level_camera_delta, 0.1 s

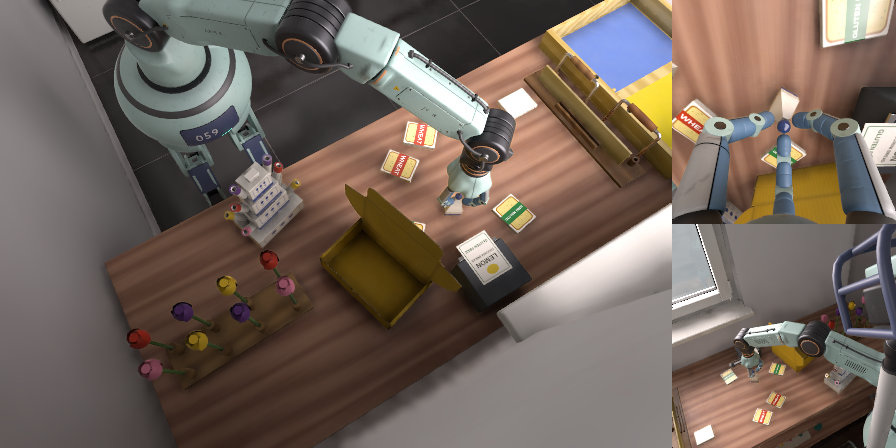R 247 928 417, 0 100 0, -1 0 -100, 24, tips 0 -21 145, 16 10 144, -17 10 144. Base. Camera 1007, -3 93 36, 100 3 0

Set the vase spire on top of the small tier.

R500500500500500500501t500501502i500499503m500500503 B500500500
